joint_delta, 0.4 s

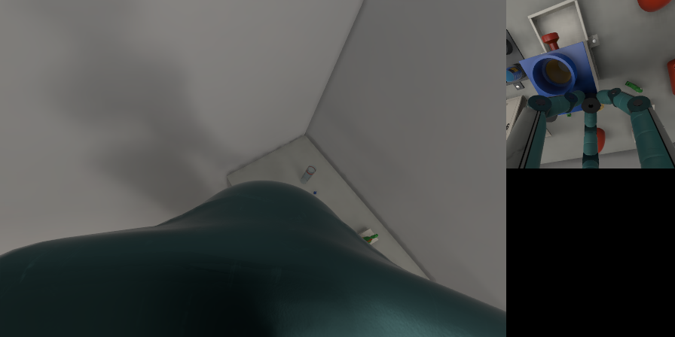R joints 92 22 66 -40 -90 -83, -8 -415 142, 0 -3 -100, 99 -14 0, 20, tips 0 -18 151, 16 9 152, -16 9 152. Torso joints 840. Base. Camera 89 9 962, 42 6 -91, 15 -99 0

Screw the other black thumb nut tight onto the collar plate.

R536632273648324935485t500519490i475486483m525486483 B500500500
